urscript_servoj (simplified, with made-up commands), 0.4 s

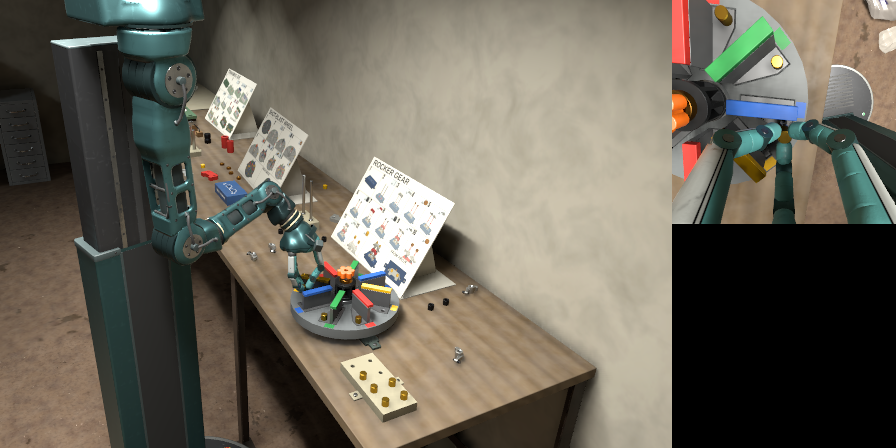R joints -98 -4 106 -40 -77 -135, 134 312 105, 21 -6 -98, -64 -77 -9, 11, tips 0 -13 152, 12 7 152, -12 7 152. Torso joints 816. Base. Camera 1096 -543 878, -64 64 -42, 70 72 3
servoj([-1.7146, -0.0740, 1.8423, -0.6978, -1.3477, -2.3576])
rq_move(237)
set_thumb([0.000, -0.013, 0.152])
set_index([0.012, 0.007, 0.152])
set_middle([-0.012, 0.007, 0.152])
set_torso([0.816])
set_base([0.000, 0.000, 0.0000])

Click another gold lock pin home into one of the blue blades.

servoj([-1.7175, -0.0688, 1.7579, -0.7118, -1.2891, -2.3007])
rq_move(255)
set_thumb([0.000, 0.005, 0.142])
set_index([-0.010, -0.006, 0.137])
set_middle([0.011, -0.006, 0.136])
set_base([0.000, 0.000, -0.0001])
